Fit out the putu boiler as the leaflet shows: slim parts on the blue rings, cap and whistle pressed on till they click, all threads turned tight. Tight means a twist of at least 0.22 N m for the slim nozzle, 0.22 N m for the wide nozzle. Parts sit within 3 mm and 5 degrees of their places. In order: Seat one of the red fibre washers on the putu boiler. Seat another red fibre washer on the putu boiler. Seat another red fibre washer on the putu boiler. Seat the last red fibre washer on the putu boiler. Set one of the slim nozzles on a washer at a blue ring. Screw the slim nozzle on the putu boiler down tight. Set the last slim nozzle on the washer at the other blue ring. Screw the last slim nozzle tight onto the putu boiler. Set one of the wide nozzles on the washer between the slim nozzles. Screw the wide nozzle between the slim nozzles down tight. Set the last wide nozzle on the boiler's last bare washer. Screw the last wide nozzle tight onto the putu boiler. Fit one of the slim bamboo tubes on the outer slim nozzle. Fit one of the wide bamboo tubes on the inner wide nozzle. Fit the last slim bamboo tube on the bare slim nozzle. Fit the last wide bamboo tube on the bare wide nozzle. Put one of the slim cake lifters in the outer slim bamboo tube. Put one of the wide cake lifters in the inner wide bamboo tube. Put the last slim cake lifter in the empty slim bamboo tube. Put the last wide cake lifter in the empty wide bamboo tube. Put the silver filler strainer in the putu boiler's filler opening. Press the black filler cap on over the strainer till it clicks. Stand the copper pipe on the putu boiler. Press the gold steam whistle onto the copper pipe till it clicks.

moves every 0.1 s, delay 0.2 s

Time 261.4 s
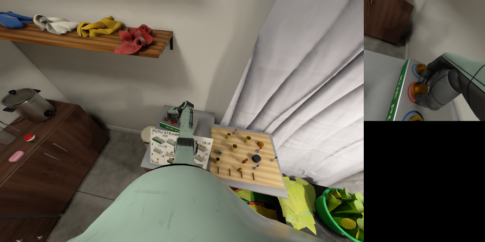C554 R484714411500600500423500564031t519530649i531577650m508582650r487549580e511640313

R501502500500528500500t501511498i499495499m500496499
R501502501500527500500t502510498i499493498m500497499r500500496
R500502501500526500500t502511498i498492498m500496499r500500497
R500502501500526500500t503513497i498491497r500500497
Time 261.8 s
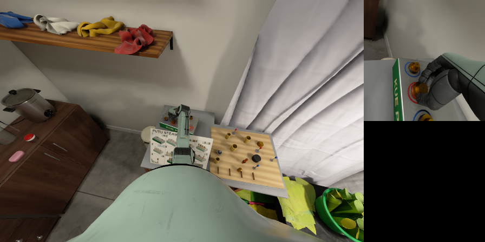C553 R484714412500600500457500590027t518533648i531579650m508578649r487549575e507649302

R500502501500527500500t503515496m500495498r500501497
R501502500500527499500r500501497
R500501500500526499500r500501497
R500501501500526499500t502514497i499490498r500501497
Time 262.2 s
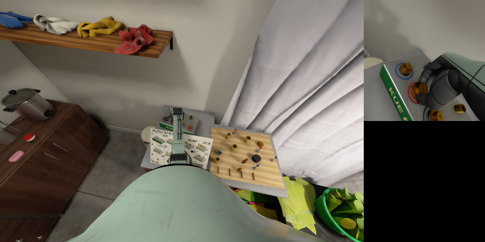C553 R484714412499600500497500600026t519533648i531579650m508578649r487550571e503652297

R500501501500527500500
R500501501500527500500
R500502501499528499500r500501498
R500502501499529499500
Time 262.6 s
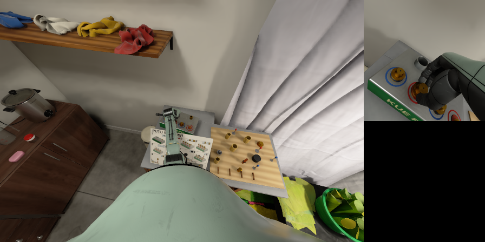C553 R484714412499600501533500595026t518533648i531578650m508578649r487551569e499652297

R500502501499530499500
R500502500499528500500
R500502501499526500500
R500502501499526500500t505514497i498491497
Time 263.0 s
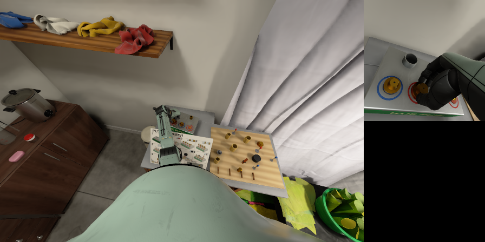C553 R484714412499600501574500567026t518533648i531578650m508578649r487551567e491645306

R500501500499518500500
R500501500499507499500
hold
R500501500
